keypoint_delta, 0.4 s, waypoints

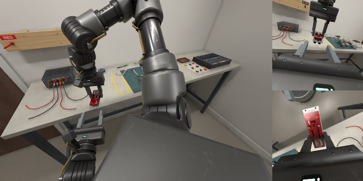R -201 353 386, 0 100 0, -99 0 -15, 39. L -184 360 271, -15 0 99, 99 0 15, 62. Camera 484, 0 64 77, 100 0 0

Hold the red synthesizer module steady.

R500500500490500499510500502 L488502585
